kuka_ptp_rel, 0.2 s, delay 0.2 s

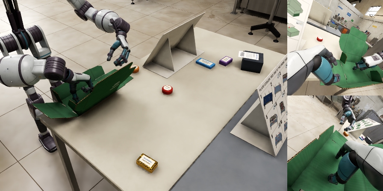R joints 40 27 -45 88 68 -70 -61, 623 -32 823, 12 1 -99, -5 100 0, 45, tips 22 13 153, 21 103 154, 9 54 93. L joints 0 33 0 106 77 -50 22, 554 236 889, 2 -85 -53, -99 -7 8, 35, tips 22 -30 153, 30 -86 155, 6 -85 154. Torso joints 569. Base. Camera 1503 -544 1618, -52 57 -63, 74 67 0

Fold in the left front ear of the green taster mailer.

R: PTP_REL {A1 -0.04, A2 -0.01, A3 -0.01, A4 -0.11, A5 0.06, A6 0.03, A7 -0.08}
R: GRIP(47.6)
L: PTP_REL {A1 -5.67, A2 -1.26, A3 1.06, A4 4.23, A5 -1.47, A6 1.62, A7 -1.59}
L: GRIP(35.2)
